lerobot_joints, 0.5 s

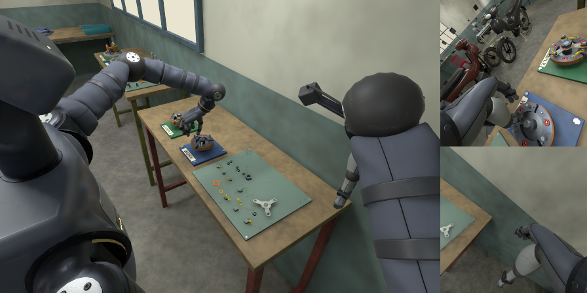R joints 100 60 -62 111 -101 98 -133, 506 -275 356, 0 0 -100, 100 0 0, 96, tips 15 -12 123, 21 106 124, 4 106 125, -13 107 122, -28 104 102. L joints 108 40 -134 71 108 -102 169, 520 408 97, 0 0 -100, 84 -54 0, 27, tips 15 -24 125, 23 -66 125, 7 -66 126, -10 -42 57, -22 -41 52. Torso joints 703. Base. Camera 131 -389 672, 45 67 -60, 83 -56 0
{"right_j1.pos": 99.6, "right_j2.pos": 59.9, "right_j3.pos": -62.1, "right_j4.pos": 111.0, "right_j5.pos": -101.1, "right_j6.pos": 98.3, "right_j7.pos": -133.2, "right_grip.pos": 100, "right_thumb_x.pos": 14.9, "right_thumb_y.pos": -12.0, "right_thumb_z.pos": 123.1, "right_index_x.pos": 21.1, "right_index_y.pos": 105.6, "right_index_z.pos": 124.2, "right_middle_x.pos": 3.9, "right_middle_y.pos": 106.3, "right_middle_z.pos": 125.3, "right_ring_x.pos": -12.5, "right_ring_y.pos": 106.7, "right_ring_z.pos": 121.6, "right_little_x.pos": -28.1, "right_little_y.pos": 104.3, "right_little_z.pos": 102.2, "left_j1.pos": 107.8, "left_j2.pos": 39.6, "left_j3.pos": -133.5, "left_j4.pos": 71.3, "left_j5.pos": 107.9, "left_j6.pos": -101.8, "left_j7.pos": 169.4, "left_grip.pos": 28, "left_thumb_x.pos": 15.3, "left_thumb_y.pos": -24.4, "left_thumb_z.pos": 125.0, "left_index_x.pos": 23.2, "left_index_y.pos": -65.5, "left_index_z.pos": 125.3, "left_middle_x.pos": 6.7, "left_middle_y.pos": -66.3, "left_middle_z.pos": 125.9, "left_ring_x.pos": -10.0, "left_ring_y.pos": -42.4, "left_ring_z.pos": 56.7, "left_little_x.pos": -21.9, "left_little_y.pos": -41.2, "left_little_z.pos": 51.7, "t1.pos": 702.7, "forward.pos": 0.0, "left.pos": 0.0, "turn_left.pos": 0.0}

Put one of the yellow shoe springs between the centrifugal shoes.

{"right_j1.pos": 99.6, "right_j2.pos": 59.9, "right_j3.pos": -62.1, "right_j4.pos": 111.0, "right_j5.pos": -101.1, "right_j6.pos": 98.3, "right_j7.pos": -133.1, "right_grip.pos": 100, "right_thumb_x.pos": 14.9, "right_thumb_y.pos": -12.0, "right_thumb_z.pos": 123.1, "right_index_x.pos": 21.1, "right_index_y.pos": 105.6, "right_index_z.pos": 124.3, "right_middle_x.pos": 3.9, "right_middle_y.pos": 106.3, "right_middle_z.pos": 125.3, "right_ring_x.pos": -12.6, "right_ring_y.pos": 106.7, "right_ring_z.pos": 121.6, "right_little_x.pos": -28.2, "right_little_y.pos": 104.3, "right_little_z.pos": 102.2, "left_j1.pos": 108.6, "left_j2.pos": 39.8, "left_j3.pos": -133.3, "left_j4.pos": 71.5, "left_j5.pos": 108.0, "left_j6.pos": -102.9, "left_j7.pos": 169.3, "left_grip.pos": 25, "left_thumb_x.pos": 15.1, "left_thumb_y.pos": -26.8, "left_thumb_z.pos": 124.0, "left_index_x.pos": 23.3, "left_index_y.pos": -66.3, "left_index_z.pos": 125.2, "left_middle_x.pos": 6.7, "left_middle_y.pos": -66.4, "left_middle_z.pos": 125.9, "left_ring_x.pos": -10.0, "left_ring_y.pos": -40.9, "left_ring_z.pos": 63.5, "left_little_x.pos": -21.5, "left_little_y.pos": -39.6, "left_little_z.pos": 57.1, "t1.pos": 702.8, "forward.pos": 0.0, "left.pos": 0.0, "turn_left.pos": 0.0}
